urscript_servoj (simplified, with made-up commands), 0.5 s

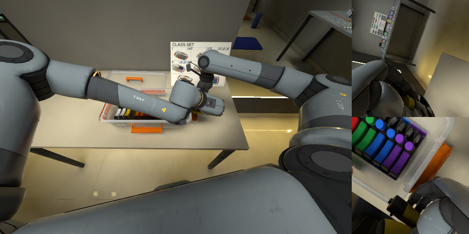R joints 54 67 -56 106 103 -94 65, 454 -192 194, -82 28 -51, 50 -10 -86, 51, tips 17 12 124, 27 80 125, 6 78 124, -14 43 56. L joints 96 29 -101 114 39 -20 18, 401 -234 228, 43 -28 -86, 43 90 -8, 15, tips 17 -29 123, 25 -60 125, 6 -61 125, -13 -40 62. Torso joints 678. Base. Camera 120 -15 660, 55 -11 -83, -20 -98 0
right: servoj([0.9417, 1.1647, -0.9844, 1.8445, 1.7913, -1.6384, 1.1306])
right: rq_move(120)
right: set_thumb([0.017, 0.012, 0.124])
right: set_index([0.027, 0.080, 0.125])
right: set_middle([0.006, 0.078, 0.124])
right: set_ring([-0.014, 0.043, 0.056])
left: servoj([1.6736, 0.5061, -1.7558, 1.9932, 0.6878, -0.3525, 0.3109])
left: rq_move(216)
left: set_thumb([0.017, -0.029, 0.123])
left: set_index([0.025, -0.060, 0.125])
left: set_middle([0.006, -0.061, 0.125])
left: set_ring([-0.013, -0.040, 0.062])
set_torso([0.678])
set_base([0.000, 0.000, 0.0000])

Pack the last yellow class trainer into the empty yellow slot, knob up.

right: servoj([0.9440, 1.1670, -0.9833, 1.8484, 1.7944, -1.6429, 1.1379])
right: rq_move(113)
right: set_thumb([0.017, 0.011, 0.124])
right: set_index([0.027, 0.081, 0.125])
right: set_middle([0.006, 0.079, 0.125])
right: set_ring([-0.013, 0.043, 0.056])
left: servoj([1.6776, 0.5077, -1.7548, 1.9953, 0.6912, -0.3521, 0.3113])
left: rq_move(255)
left: set_thumb([0.021, -0.060, 0.110])
left: set_index([0.023, -0.042, 0.118])
left: set_middle([0.006, -0.044, 0.117])
left: set_ring([-0.013, -0.041, 0.058])
set_base([0.000, 0.000, -0.0003])
